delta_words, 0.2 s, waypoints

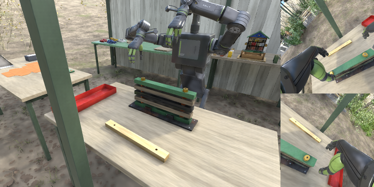R -23 269 1026, 1 100 1, -59 1 -81, 77, tips 15 0 124, 24 90 125, 6 94 125, -10 40 66, -21 39 60. L 180 143 921, 0 100 0, 59 0 81, 77, tips 15 0 124, 24 -90 125, 6 -94 125, -10 -40 66, -22 -39 60. Base. Camera 1399, 0 45 89, 100 0 0

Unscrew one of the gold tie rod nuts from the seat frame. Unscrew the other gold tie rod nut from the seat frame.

R right 3 down 13 near 3 tipaway 0 close 6t500505500i500498500m500497500r500500500l500500500 L right 21 down 37 near 24 tipaway 0 close 6t500495500i500502500m500503500r500500500l500500500 B500500500
